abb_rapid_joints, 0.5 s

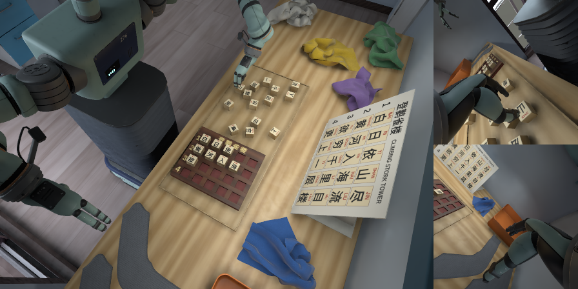R joints 105 125 -71 120 126 -82 47, 418 -423 1084, 0 0 -100, 100 -1 0, 81, tips 13 -10 103, 18 89 104, 3 90 105. L joints 72 84 -72 108 142 -63 -52, 454 246 831, 0 -1 -100, 6 100 -1, 20, tips 13 -17 104, 13 -62 105, 5 -36 62. Torso joints 166. Base. Camera 710 -408 1580, -24 42 -87, 88 48 -1
T_ROB_R: MoveAbsJ [105.3,125.1,-70.7,120.4,125.8,-81.8,47.5], vmax, fine, tool0;
T_ROB_R: g_MoveTo 80.6;
T_ROB_R: Set_thumb [12.7,-10.5,103.3];
T_ROB_R: Set_index [17.8,89.1,104.2];
T_ROB_R: Set_middle [3.4,89.7,105.2];
T_ROB_L: MoveAbsJ [72.4,84.1,-71.7,107.8,142.2,-63.1,-52.5], vmax, fine, tool0;
T_ROB_L: g_MoveTo 20.0;
T_ROB_L: Set_thumb [13.1,-16.6,104.5];
T_ROB_L: Set_index [13.2,-62.3,105.4];
T_ROB_L: Set_middle [5.2,-36.2,61.8];
Set_torso [165.5];
Set_base [0.0,0.0,0.0];

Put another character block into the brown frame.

T_ROB_R: MoveAbsJ [105.2,125.1,-70.6,120.4,125.8,-81.9,47.6], vmax, fine, tool0;
T_ROB_R: Set_thumb [12.6,-10.3,103.3];
T_ROB_R: Set_index [17.8,89.0,104.3];
T_ROB_R: Set_middle [3.4,89.6,105.3];
T_ROB_L: MoveAbsJ [71.4,85.0,-71.4,106.8,143.5,-64.3,-54.3], vmax, fine, tool0;
T_ROB_L: g_MoveTo 20.2;
T_ROB_L: Set_thumb [13.1,-17.1,104.5];
T_ROB_L: Set_middle [5.2,-36.1,61.1];
Set_base [0.1,-0.1,0.0];
